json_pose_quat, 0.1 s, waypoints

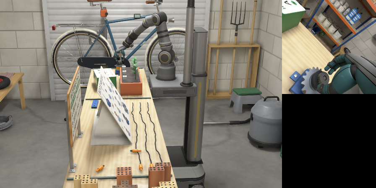R 388 -245 109, -1 0 -100, 100 -5 -1, 34, tips 13 16 104, 20 62 106, 5 63 105. Base. Camera 383 2316 766, -6 -94 -34, -100 6 0
{"arm": {"position": [0.388, -0.245, 0.109], "rotation": [0.003, -0.724, -0.690, 0.003], "gripper": 0.034, "thumb": [0.013, 0.016, 0.104], "index": [0.020, 0.062, 0.106], "middle": [0.005, 0.063, 0.105]}, "base": [0.000, 0.000, 0.000]}

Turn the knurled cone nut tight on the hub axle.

{"arm": {"position": [0.390, -0.246, 0.109], "rotation": [-0.001, -0.490, -0.872, 0.001]}}
